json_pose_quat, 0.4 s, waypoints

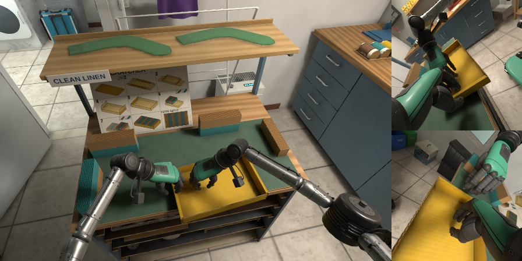R 566 50 901, 1 -2 -100, 9 100 -1, 20, tips 16 30 124, 21 65 125, 4 64 125, -12 65 121, -27 67 109. L 546 170 949, -1 -3 -100, -9 100 -3, 20, tips 15 -29 125, 21 -64 125, 4 -65 126, -13 -64 122, -28 -67 109. Base. Camera 183 163 1643, 66 -14 -74, -20 -98 1
{"right": {"position": [0.566, 0.050, 0.901], "rotation": [0.005, 0.043, 0.999, -0.007], "gripper": 0.020, "thumb": [0.016, 0.030, 0.124], "index": [0.021, 0.065, 0.125], "middle": [0.004, 0.064, 0.125], "ring": [-0.012, 0.065, 0.121], "little": [-0.027, 0.067, 0.109]}, "left": {"position": [0.546, 0.170, 0.949], "rotation": [0.004, 0.047, -0.999, 0.016], "gripper": 0.020, "thumb": [0.015, -0.029, 0.125], "index": [0.021, -0.064, 0.125], "middle": [0.004, -0.065, 0.126], "ring": [-0.013, -0.064, 0.122], "little": [-0.028, -0.067, 0.109]}, "base": [0.000, 0.000, 0.000]}

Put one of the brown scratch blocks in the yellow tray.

{"right": {"position": [0.566, 0.051, 0.900], "ring": [-0.013, 0.065, 0.122]}, "left": {"position": [0.545, 0.169, 0.949], "index": [0.021, -0.064, 0.126], "middle": [0.004, -0.064, 0.125], "little": [-0.028, -0.066, 0.109]}}
